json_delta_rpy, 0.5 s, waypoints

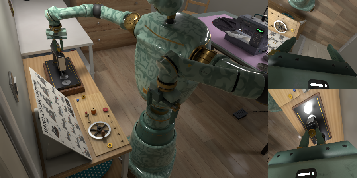R 391 -553 290, 1 0 -100, 91 -41 1, 23. L 338 258 381, 0 0 -100, 0 100 0, 110. Base. Camera 802 599 940, -53 -57 -63, -77 64 7

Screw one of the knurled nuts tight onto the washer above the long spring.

{"right": {"position": {"x": -0.2, "y": 0.1, "z": 0.1}, "rotation": {"roll": -0.2, "pitch": -0.2, "yaw": 24.7}, "grip": 0.30}, "left": {"position": {"x": 0.1, "y": 0.1, "z": -0.1}}}
